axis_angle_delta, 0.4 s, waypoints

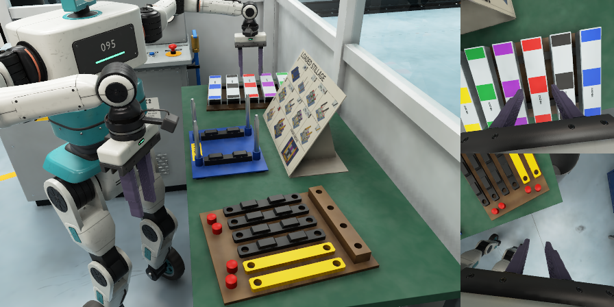R 498 -261 1038, 0 0 -100, 24 -97 -1, 38. L 159 695 929, 0 0 -100, -81 -58 0, 68. Base. Camera 996 -640 1539, -49 68 -55, 82 57 -4

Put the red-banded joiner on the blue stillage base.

right position: 0.1 0.0 0.0; rotation: -0.86 -0.46 0.24 0.2
left position: 0.0 -0.3 -6.2; rotation: 0.11 0.99 0.01 0.5; gripper: 6.8
base: 0.0 0.0 0.0
